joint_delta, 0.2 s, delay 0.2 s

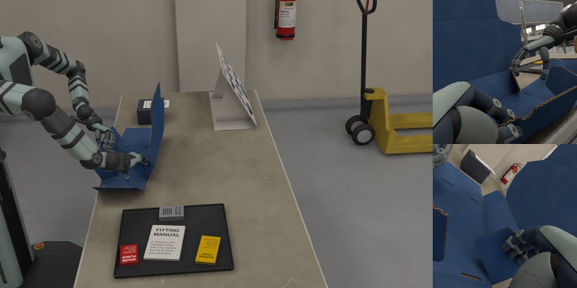R joints 101 31 15 83 -37 -19 -75, 525 -147 58, 3 33 -94, 46 83 30, 62, tips 13 2 104, 18 77 105, 4 77 105, -11 77 102. L joints 29 52 96 122 -18 20 -94, 378 16 56, 9 -73 -67, -93 17 -32, 0, tips 14 -33 104, 18 -42 105, 7 -43 104, -10 -42 100. Torso joints 827. Base. Camera 864 -1530 975, -3 86 -50, 100 2 -1

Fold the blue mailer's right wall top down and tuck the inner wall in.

R619530398525499378448501t500500500i500500500m499501500r500500500 L499492498489503502498500t505462475i497523487m498509495r500503499 B500500500
